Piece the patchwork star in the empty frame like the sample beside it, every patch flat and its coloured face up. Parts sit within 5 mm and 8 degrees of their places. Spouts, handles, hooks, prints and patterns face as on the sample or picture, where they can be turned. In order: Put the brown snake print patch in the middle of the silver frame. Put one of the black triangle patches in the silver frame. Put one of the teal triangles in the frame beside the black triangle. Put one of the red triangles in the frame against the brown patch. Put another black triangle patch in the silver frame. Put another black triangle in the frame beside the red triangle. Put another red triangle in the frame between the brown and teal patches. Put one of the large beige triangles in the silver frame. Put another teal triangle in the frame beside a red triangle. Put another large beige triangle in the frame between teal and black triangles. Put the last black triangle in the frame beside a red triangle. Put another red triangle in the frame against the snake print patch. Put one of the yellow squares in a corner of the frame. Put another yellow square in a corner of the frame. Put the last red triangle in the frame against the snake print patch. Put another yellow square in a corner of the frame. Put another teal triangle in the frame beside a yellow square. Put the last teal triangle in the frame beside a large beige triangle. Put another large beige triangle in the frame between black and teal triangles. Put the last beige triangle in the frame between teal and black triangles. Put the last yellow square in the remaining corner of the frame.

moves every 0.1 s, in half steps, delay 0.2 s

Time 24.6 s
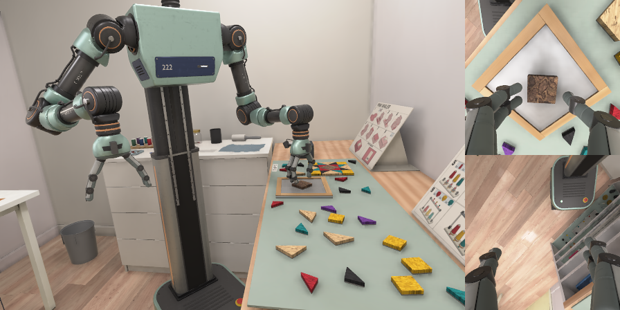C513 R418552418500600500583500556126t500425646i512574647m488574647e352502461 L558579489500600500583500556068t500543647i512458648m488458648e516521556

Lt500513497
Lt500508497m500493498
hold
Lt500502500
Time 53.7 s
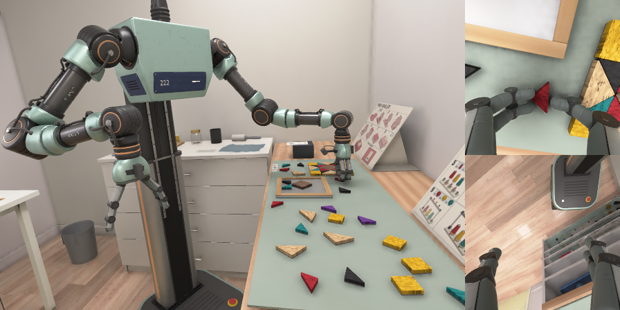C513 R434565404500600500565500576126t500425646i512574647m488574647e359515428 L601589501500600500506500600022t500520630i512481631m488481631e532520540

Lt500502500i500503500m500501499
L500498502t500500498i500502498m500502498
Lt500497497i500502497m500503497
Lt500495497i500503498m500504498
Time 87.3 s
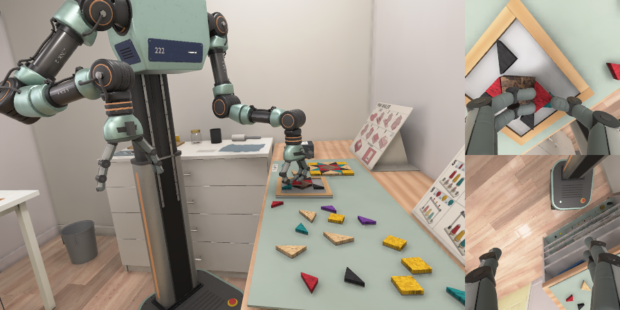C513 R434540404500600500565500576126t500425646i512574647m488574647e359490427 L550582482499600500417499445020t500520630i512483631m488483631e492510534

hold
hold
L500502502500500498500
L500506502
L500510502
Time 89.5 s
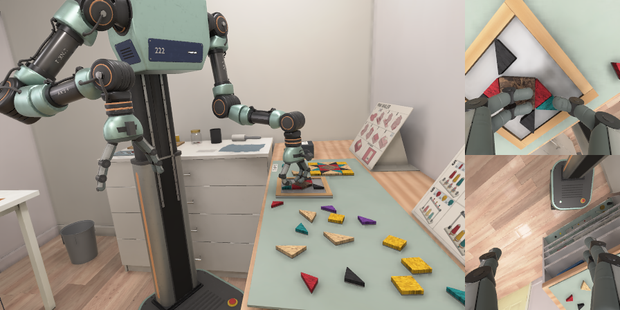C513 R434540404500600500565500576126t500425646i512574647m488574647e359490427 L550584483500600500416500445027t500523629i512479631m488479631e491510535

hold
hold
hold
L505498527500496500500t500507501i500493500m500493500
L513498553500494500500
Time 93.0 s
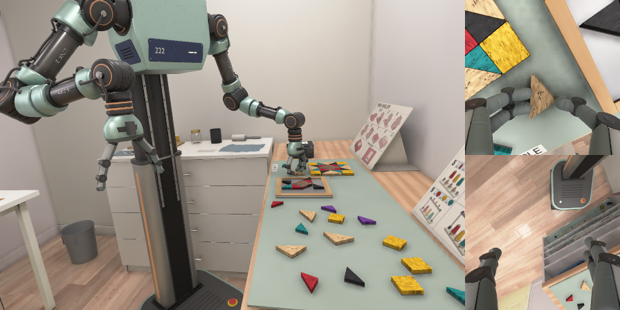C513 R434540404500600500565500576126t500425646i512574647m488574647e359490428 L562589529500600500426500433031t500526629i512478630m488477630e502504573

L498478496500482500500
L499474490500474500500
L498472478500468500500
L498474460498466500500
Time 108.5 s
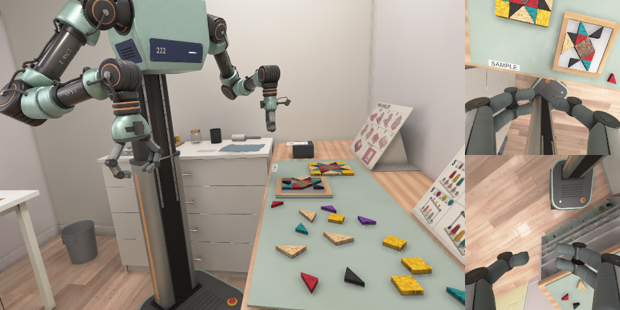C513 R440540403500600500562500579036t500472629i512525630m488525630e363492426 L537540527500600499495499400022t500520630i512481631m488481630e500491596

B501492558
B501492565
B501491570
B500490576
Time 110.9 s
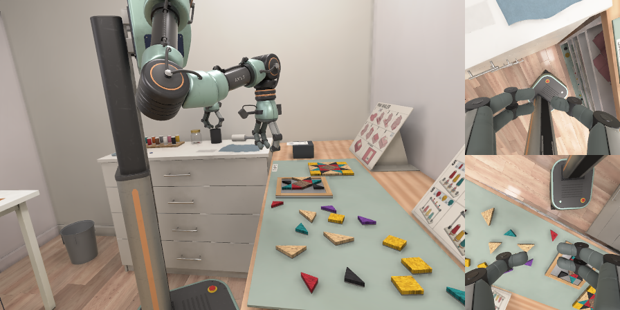C513 R523540442500600500467500594040t500471629i512528631m488528631e464492390 L471540590501600500582499442022t500520630i512481631m488481630e391491595

hold
R500516478500506500500
R500534456500510500500
R500550436500516500500
R501560422502520500500
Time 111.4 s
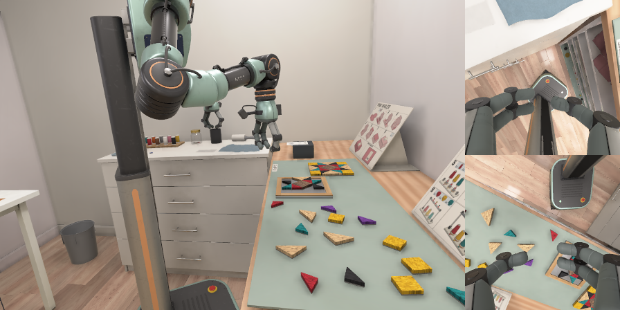C513 R523541440500600500468500595040t500471629i512528631m488528631e464490387 L471540591501600500582499442022t500520630i512481631m488481630e391491596

R504564418502520500500
R504566416500520500500
R502566416500522500500
R502564418500522498500
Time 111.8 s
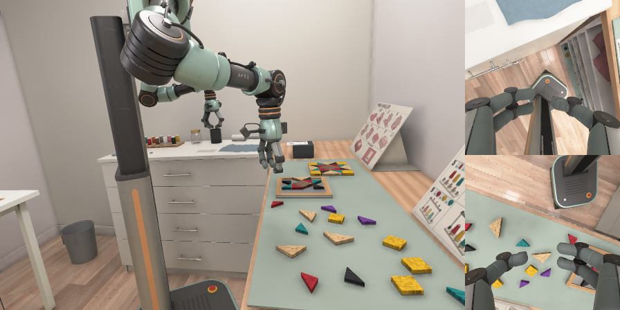C513 R523553425500600500481500598040t500471629i512528631m488528631e468473373 L471540590501600500582499442022t500520630i512481631m488481630e391491596

R502564418500520498500
R502566416500520500500
R500566416500520500500
R502564418498520500500
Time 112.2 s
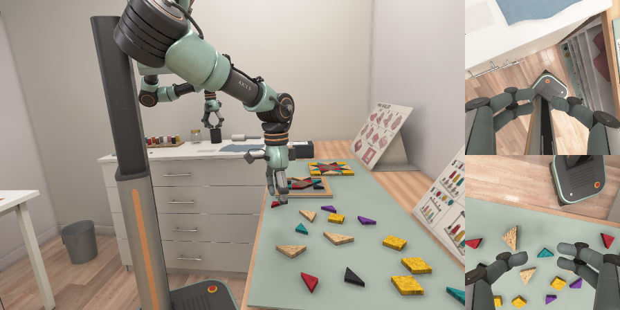C513 R524567408500600501496499600040t500471629i512528631m488528631e468467370 L471540590501600500582499442022t500520630i512481631m488481630e391491596

R501558428498518500500
R501546444500516498500
R501528464500510498500
R500512482
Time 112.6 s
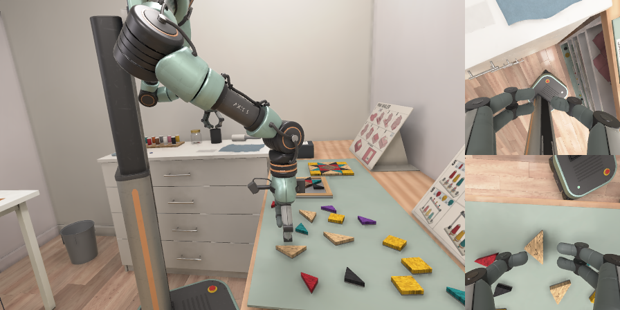C513 R525581391499600500510500599040t500471629i512528631m488528631e465473374 L471540590501600500582499442022t500520630i512481631m488481630e391491596

hold
R498500500498500500500
hold
hold
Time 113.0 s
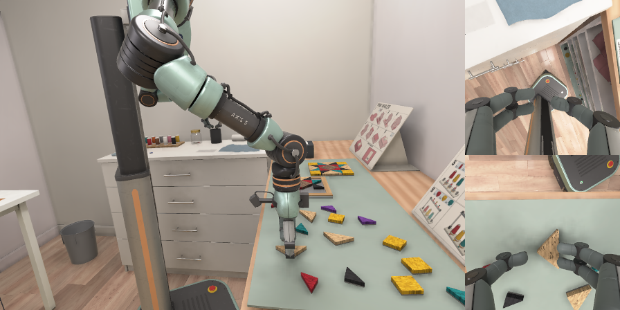C513 R525585386500600501515499599040t500471629i512528631m488528631e465476375 L471540590501600500582499442022t500520630i512481631m488481630e391491596

hold
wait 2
R500498502
hold
hold
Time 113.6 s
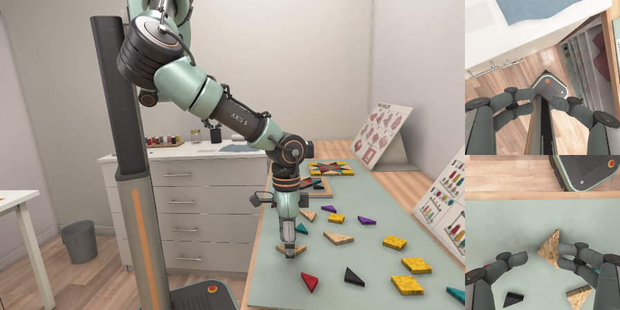C513 R525585386500600500515500599040t500471629i512528631m488528631e465476376 L471540590501600500582499442022t500520630i512481631m488481630e391491595

hold
R505502509
R511508515500498500500
R509510511
R504510504500498500500
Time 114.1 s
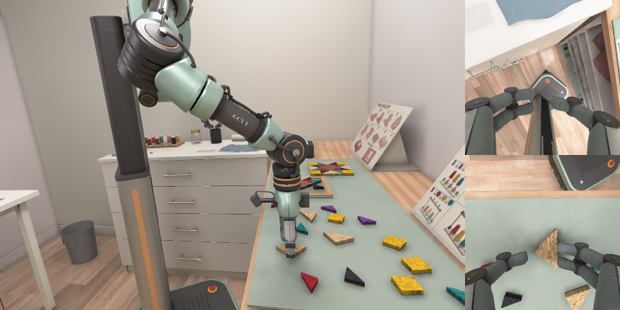C513 R526586387500600500515500599040t500471629i512528631m488528631e465477376 L471540590501600500582499442022t500520630i512481631m488481630e391491595

R500512502
R498516500t500505500i500496500m500496500
Ri500495500m500495500
Rt500505500i500495500m500495500
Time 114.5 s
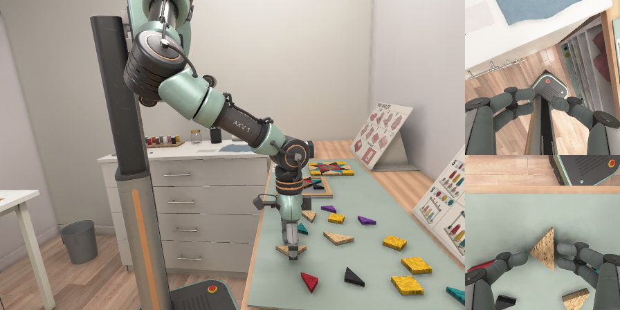C513 R527589388500600500514500599039t500471629i512528631m488528631e465481379 L471540590501600500582499442022t500520630i512481631m488481630e391491595

Rt500498500i500495500m500495500
Rt500499499i500499499m500499499
Rt500502499i500498499m500498499
Rt500503499i500499499m500500499
R500498502t500504499i500497499m500498499
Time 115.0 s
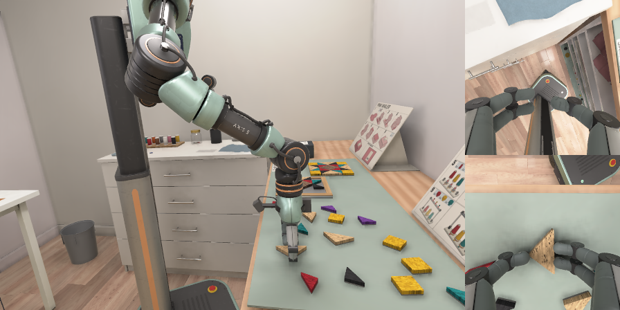C513 R527589388500600500514500599032t500473629i512523631m488523631e465482380 L471540590501600500582499442022t500520630i512481631m488481630e391491595

R500496502
R500492502t500504499m500498500
R498486500500508500500i500497499m500497500
R498482500500516500500t500505498i500496499
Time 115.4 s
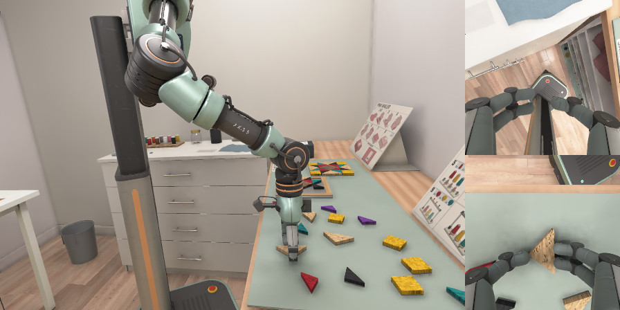C513 R527589388500600500514500599031t500474629i512522630m488523630e465482380 L471540590501600500582499442022t500520630i512481631m488481630e391491595

R501476506500524500500t500506498m500496499
R505474515500532500500
R515472532500536500500i500495498m500495498
R522476546500536500500
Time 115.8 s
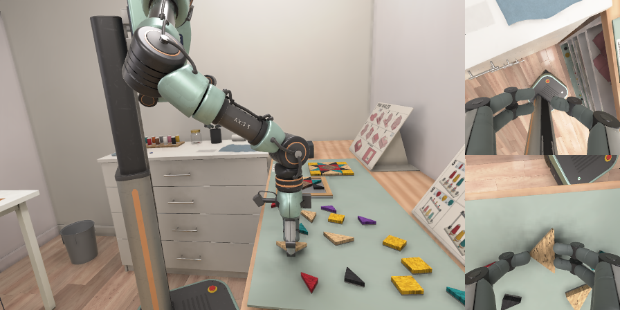C513 R527587388500600500521500598031t500475629i512523631m488523631e465479378 L471540590501600500582499442022t500520630i512481631m488481630e391491595

R530484567500536500500
R537492580500536500500
R542496588500536500500
R543498593500536500500
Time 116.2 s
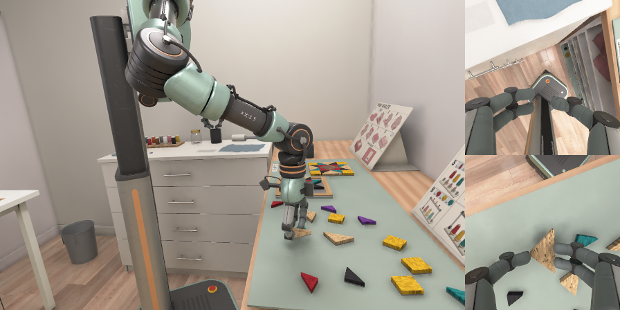C513 R531582395500600500545500589031t500475630i512523631m488523631e466481380 L471540590501600500582499442022t500520630i512481631m488481630e391491595

R543500595500536500500
R542500590500536500500
R542498590500536498500
R542498590500536498500
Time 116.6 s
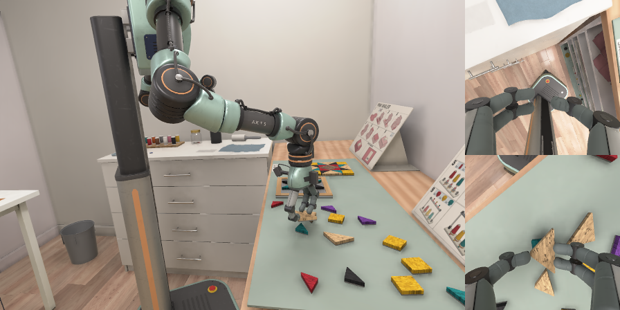C513 R541581416500600500569500572031t500475630i512523631m488523631e469496395 L471540590501600500582499442022t500520630i512481631m488481630e391491595

R542498590500536500500
R542498590500536500500
R543498593500536500500
R542498590500536500500
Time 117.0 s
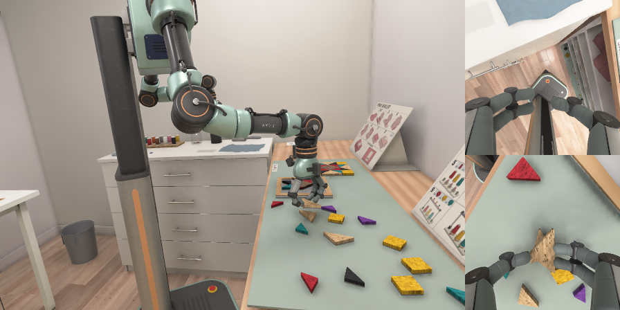C513 R549581433500600500584500554031t500475630i512523631m488523631e475505414 L471540590501600500582499442022t500520630i512481631m488481630e391491595

R543498593500536500500
R542498588500534498500
R542498588500536498500
R542498590500536500500
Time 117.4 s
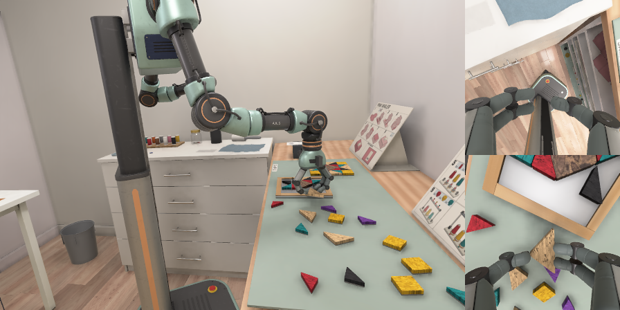C513 R559581455500600500596500527031t500475630i512523631m488523631e484508433 L471540591501600500582499442022t500520630i512481631m488481630e391491595

R538498584500536500500
R537500580500536500500
R530502563500532498500
R523504548500526498500
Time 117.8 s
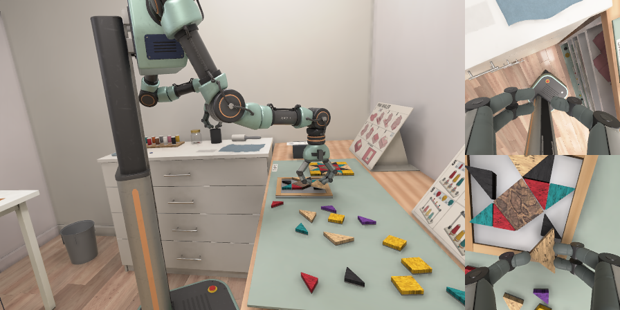C513 R567581472500600500600500505031t500475630i512523631m488523631e495505450 L471540591501600500582499442022t500520630i512481631m488481630e391491596

R511504527500516500500
R507502515500510500500
hold
R498500500
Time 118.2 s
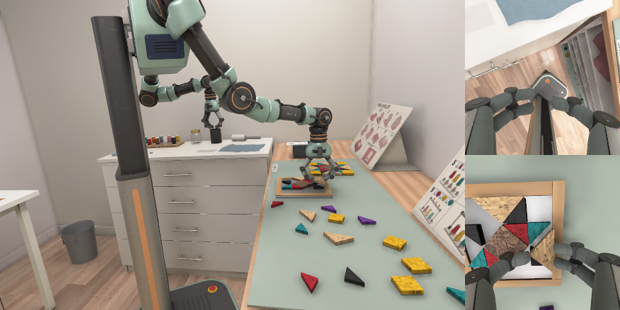C513 R573582485500600500599500483031t500475630i512523631m488523631e502500458 L471540591501600500582499442022t500520630i512481631m488481630e391490596

hold
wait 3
R498498496
hold
R498498496
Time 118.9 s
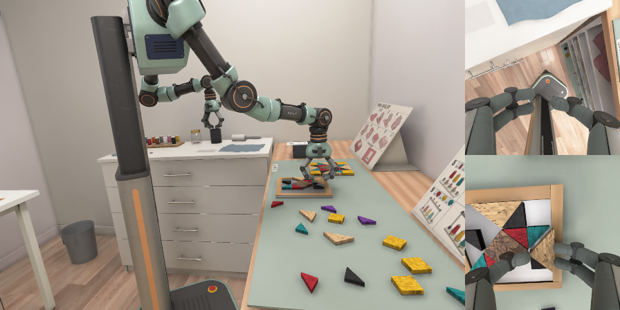C513 R574583486500600499598500480031t500475630i512523631m488523631e503499459 L471540591501600500582499442022t500520630i512481631m488481630e391490596

hold
hold
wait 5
R498502500
R498504502502502500500
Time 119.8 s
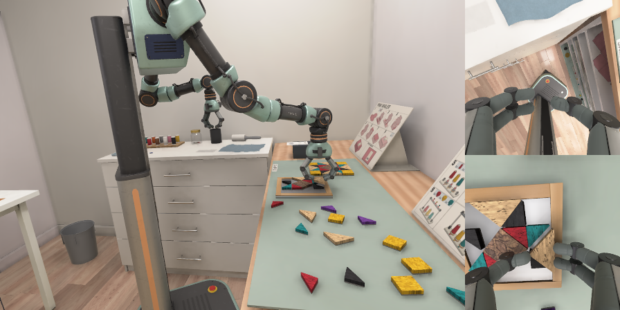C513 R574583485500600499598500480031t500475630i512523631m488523631e503499459 L471540591501600500582499442022t500520630i512481631m488481630e391490596

R498506500
R498508498
R496508498
R494506499
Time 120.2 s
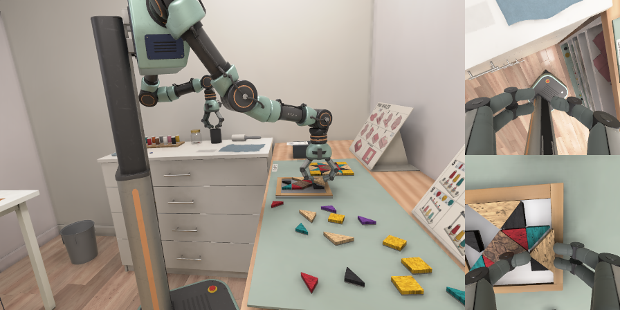C513 R574584486500600500598500480031t500475630i512523631m488523631e503499459 L471540591501600500582499442022t500520630i512481631m488481630e391490596

R496504500
Rt500505498i500496499m500497499
Rt500502500i500499500m500499500
R498496498t500499500i500501500m500501500
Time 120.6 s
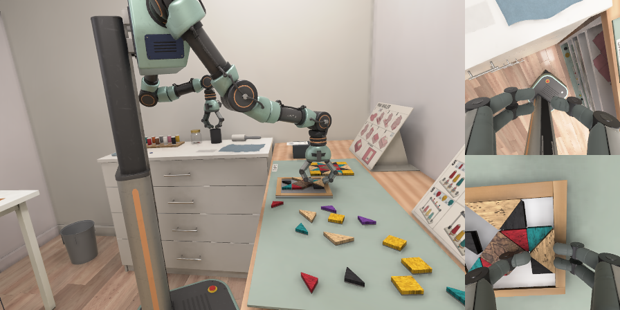C513 R573586486500600500598500480031t500475630i512523631m488523631e504499459 L471540591501600500582499442022t500520630i512481631m488481630e391490596

Rt500497500i500502500m500502500
Rt500496500i500504500m500504500
hold
Rt500499500
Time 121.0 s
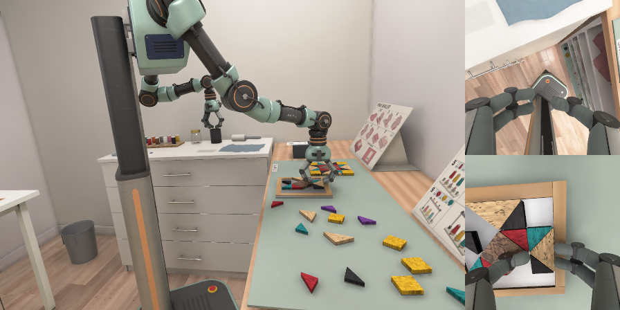C513 R573586486500600500598500480034t500473630i512524631m488524631e503499459 L471540591501600500582499442022t500520630i512481631m488481630e391490596

R498496498
R498490498500500498500
R497484494t500505499i500496499m500495499
R493484473500496500500t500504499i500498499m500498499
R487488443500494500500t500504500i500496500m500497500
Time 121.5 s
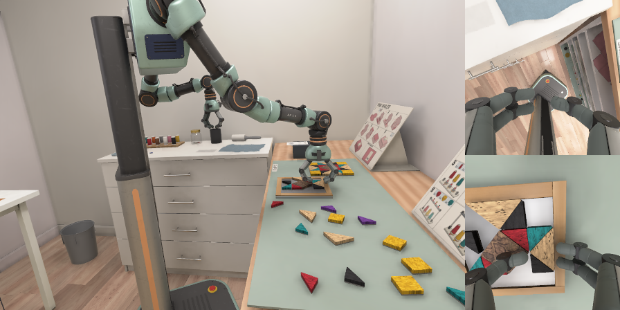C513 R573585486500600500598500480038t500471630i512527631m488527631e503500459 L471540591501600500582499442022t500520630i512481631m488481630e391490596

R484494414500492500500t500501500i500499500m500499500
R480496394500490500500t500502499i500498499m500497499
R479498383500488500500t500499500i500499500m500499500
R477500381500486500500t500501499i500497499m500498499
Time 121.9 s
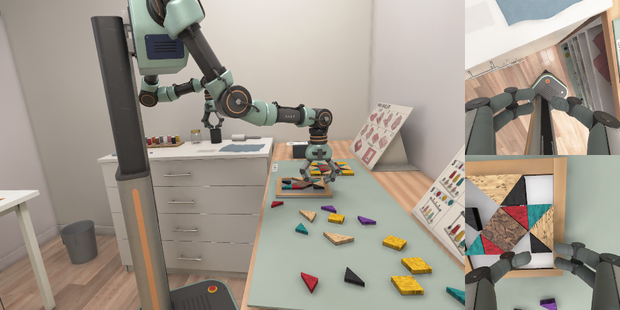C513 R571582476500600500599500483031t500476629i512523631m488524631e498504451 L471540591501600500582499442022t500520630i512481631m488481630e391490596

R479498387500486500500t500499500i500499500m500499500
R479498385500488500500t500502500i500498500m500498500
R479498387500488500500t500500501i500501501m500500501
R479500387500488500500
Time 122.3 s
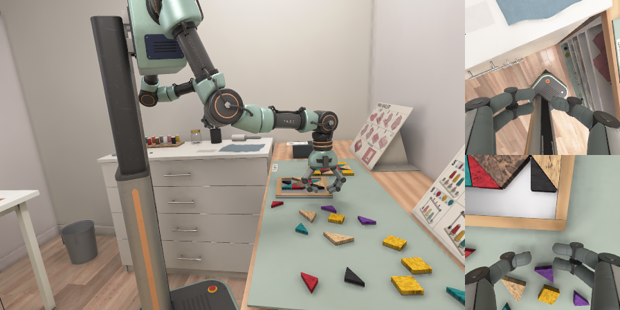C513 R567582451501600500600499493028t500476629i512521630m488522630e491506433 L471540590501600500582499442022t500520630i512481631m488481630e391490596

R479500383500488500500m500501500
R479498385500488500500
R478498389500488500500
R477498387500488500500
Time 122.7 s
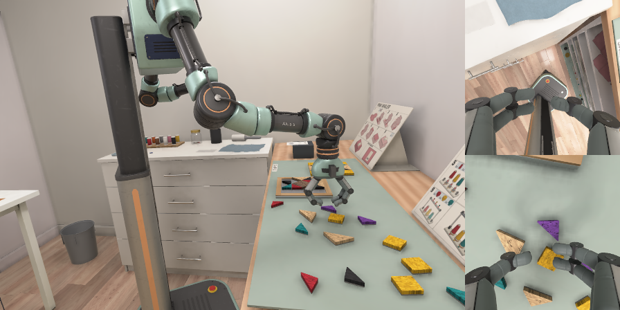C513 R563582428501600500600499502028t500477629i512522631m488522631e487503414 L471540590501600500582499442022t500520630i512481631m488481630e391491596

R477498387500488500500
R479498387500488500500
R479498385500488500500
R477498385500488500500
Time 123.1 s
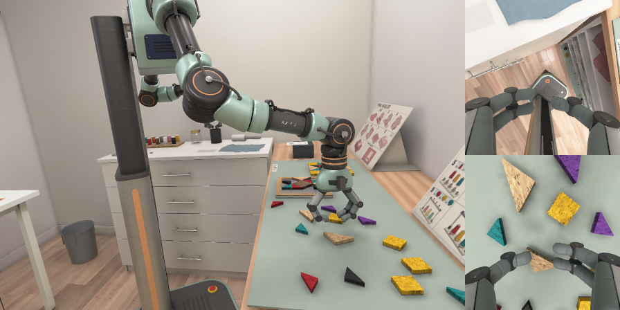C513 R558582404501600500599499511029t500476630i512522631m488522630e484495398 L471540590501600500582499442022t500520630i512481631m488481630e391491596

R477498385500488500500
R478500389500488500500
R479506402498488500500
R483512422498490500500
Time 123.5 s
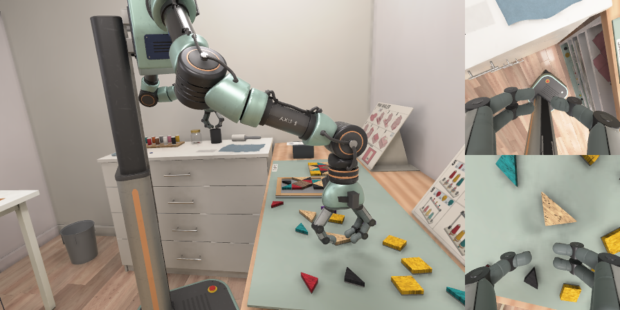C513 R554582380500600501598500519029t500476630i512522631m488522630e484487388 L471540590501600500582499442022t500520630i512481631m488481630e391491596

R488512453
R494506477500498500500
R496502496
hold
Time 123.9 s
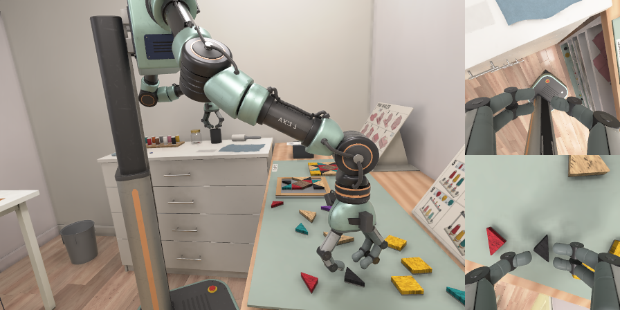C513 R551585363500600500597500526029t500476630i512522631m488522630e487484386 L471540590501600500582499442022t500520630i512481631m488481630e391491596

hold
hold
hold
hold
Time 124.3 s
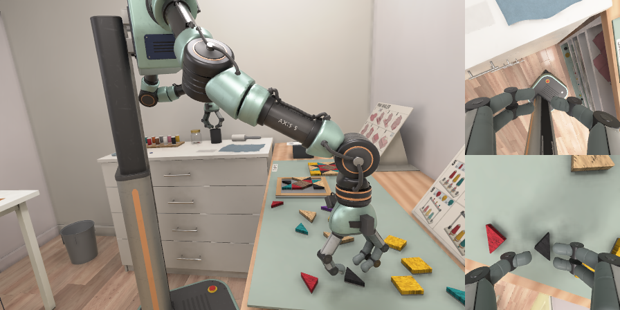C513 R551585363500600500597500526029t500476630i512522631m488522630e488484387 L471540590501600500582499442022t500520630i512481631m488481630e391491596

R498498502
hold
R498498502
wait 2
R498508500
R498516502
R498520502
R500516500t500505500i500496500m500496500
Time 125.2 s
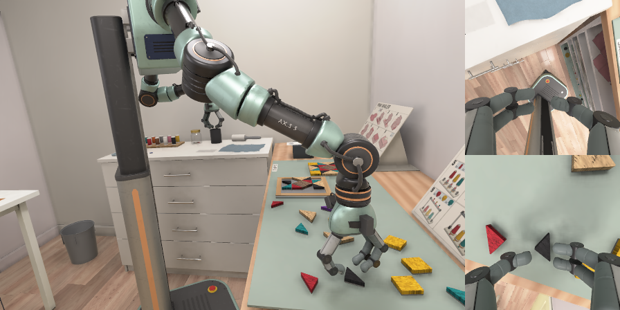C513 R551586363500600500597500526029t500476630i512522631m488522630e488485387 L471540590501600500582499442022t500520630i512481631m488481630e391491595

Ri500495500m500495500
R498500500t500505500i500495500m500495500
Rt500503500i500495500m500495500
Rt500499499i500499499m500500499
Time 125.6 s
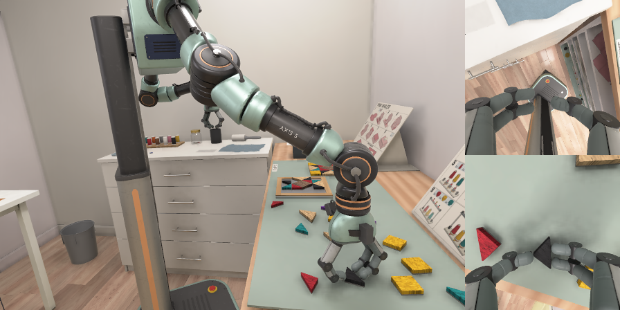C513 R551590363500600501597500526022t500480629i512519631m488519630e491487390 L471540590501600500582499442022t500520630i512481631m488481630e391491595

Rt500501498i500498499m500499499
Rt500502498m500499499
Rt500504498i500497499m500497499
R498496500
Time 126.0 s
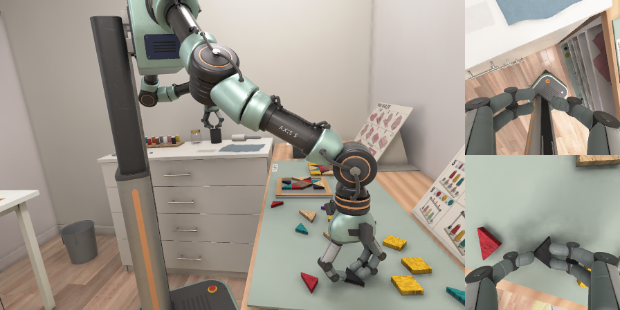C513 R551589363500600500597500526020t500480630i512517631m488517630e491487390 L471540590501600500582499442022t500520630i512481631m488481630e391491595

R498492500498500500500t500505498i500496499m500496499
R498486500498504500500
R498480502500510500500
R497476508500518500500t500506497i500495498m500495498
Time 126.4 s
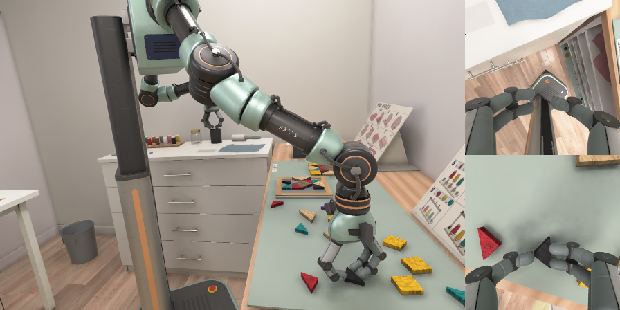C513 R551589363500600500597500526020t500480629i512517631m488517630e490486390 L471540590501600500582499442022t500520630i512481631m488481630e391491595

R498472518500526500500
R497472534500528500500
R497476552500528500500
R497484574500528500500
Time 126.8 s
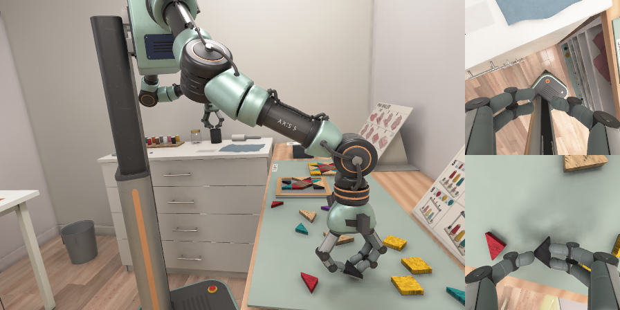C513 R551585365500600499599500514020t500480629i512517631m488517630e487484386 L471540590501600500582499442022t500520630i512481631m488481630e391491595

R497492590500528500500
R496496600502528500500
R495498610502528500500
R497498610500528500500
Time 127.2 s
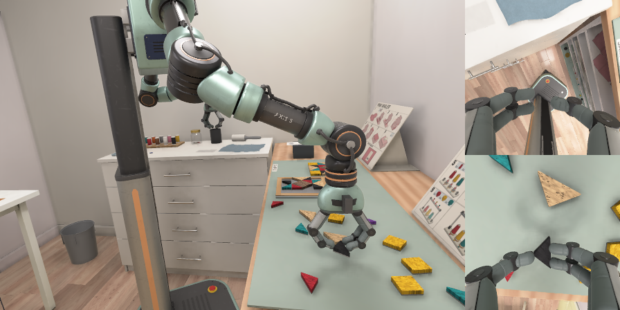C513 R551581379500600499600500494020t500480629i512517631m488517630e481484384 L471540590501600500582499442022t500520630i512481631m488481630e391491595

R497498610500528498500
R497498612500528498500
R495498610500528500500
R496498608502528500500
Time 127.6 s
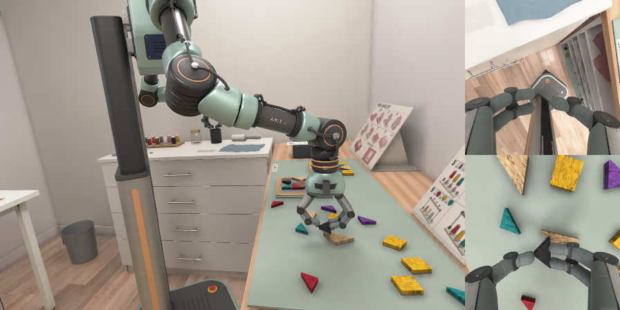C513 R550581402500600500597500474020t500480629i512517631m488517630e478492391 L471540590501600500582499442022t500520630i512481631m488481630e391491595

R497498612502528500500
R497500610500528500500
R498498608500528500500
R496498606500526500500
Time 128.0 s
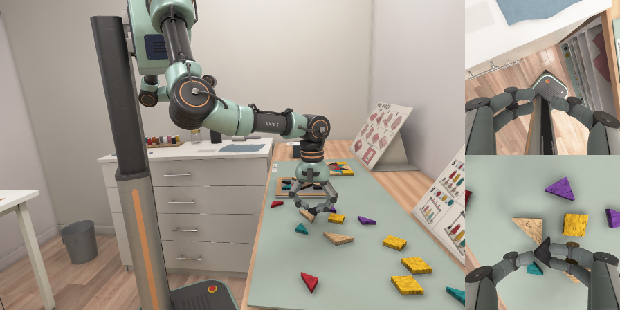C513 R550581425500600500589500455020t500480629i512517631m488517630e475501405 L471540590501600500582499442022t500520630i512481631m488481630e391491595

R495498610500526500500
R496500608500526500500
R496500606500528500500
R497498598500528500500
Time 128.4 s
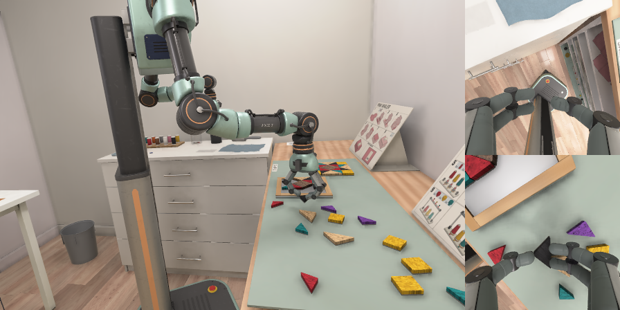C513 R549581448500600500579500438020t500480629i512517631m488517630e475509425 L471540590501600500582499442022t500520630i512481631m488481630e391491595

R497498592500528500500
R497504572500524500500
R497506552500520500500
R497504532500514500500
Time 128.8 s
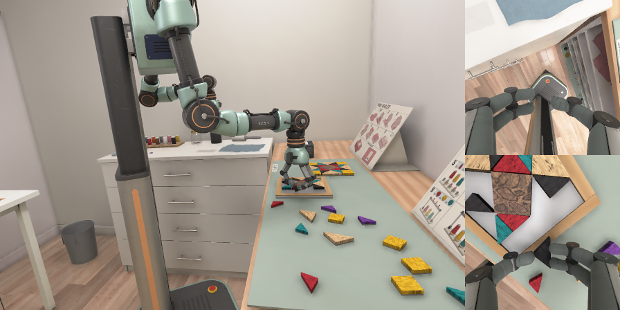C513 R549581469500600499564500423020t500480629i512517631m488517630e475510444 L471540591501600500582499442022t500520630i512481631m488481630e391491595

R498502516
hold
hold
R498500498
